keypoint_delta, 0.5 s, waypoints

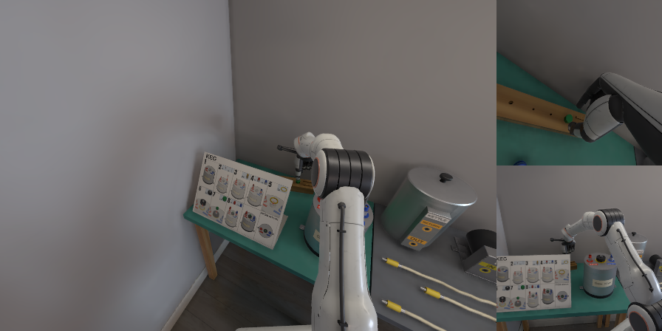R 274 684 807, 0 100 -1, 45 1 89, 24, tips 21 34 177, 21 98 178, 9 62 105, -14 57 94, -30 55 85. Base. Camera 787, 0 62 79, 100 0 0

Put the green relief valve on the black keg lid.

R499540499499500497502499505t500500500i500500500m500500500r500500499l500500499 B500500500
